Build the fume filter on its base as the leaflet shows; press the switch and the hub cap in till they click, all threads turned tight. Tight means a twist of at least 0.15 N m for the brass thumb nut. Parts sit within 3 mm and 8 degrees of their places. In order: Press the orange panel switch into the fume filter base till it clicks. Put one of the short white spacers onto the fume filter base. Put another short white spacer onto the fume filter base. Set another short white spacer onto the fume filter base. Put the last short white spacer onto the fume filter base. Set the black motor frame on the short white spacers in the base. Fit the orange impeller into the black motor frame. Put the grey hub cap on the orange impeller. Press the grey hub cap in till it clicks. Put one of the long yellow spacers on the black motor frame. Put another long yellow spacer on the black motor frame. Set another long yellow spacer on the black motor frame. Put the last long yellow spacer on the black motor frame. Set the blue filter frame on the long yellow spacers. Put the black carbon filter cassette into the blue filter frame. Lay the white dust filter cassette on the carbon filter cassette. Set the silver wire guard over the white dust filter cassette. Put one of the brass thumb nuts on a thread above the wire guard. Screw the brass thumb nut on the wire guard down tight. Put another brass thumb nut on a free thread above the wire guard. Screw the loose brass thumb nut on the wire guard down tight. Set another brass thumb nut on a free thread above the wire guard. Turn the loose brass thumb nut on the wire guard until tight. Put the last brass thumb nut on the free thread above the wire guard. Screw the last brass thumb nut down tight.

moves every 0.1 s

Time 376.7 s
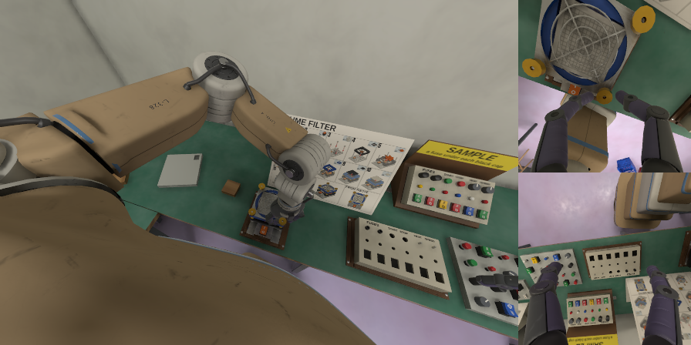C554 R609582246500600500412500547126t500426646i500574647e627503196 L518635298500600500599500513032t500525646i500476647e480541326 E528555

L499498499500437500500
L499499499500437500500e500500500
L498499500500438500500
L498499500500438500500e502497499
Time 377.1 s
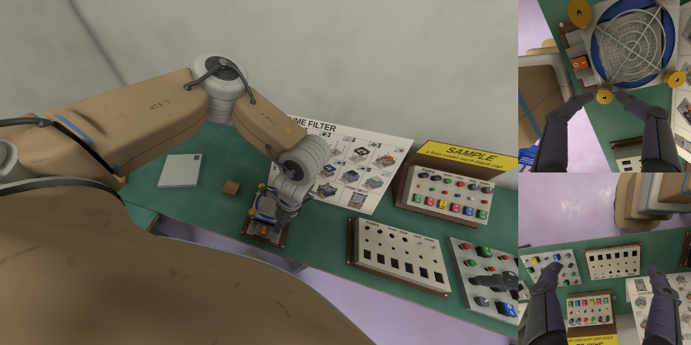C554 R609582246500600500412500547126t500426646i500574647e627503196 L518635298500600500542500591032t500525646i500476647e480542326 E528555

L498499499500436500500
L499498499500436500500e500497500
L499499499500438499500
L499499500500438499500e502497499
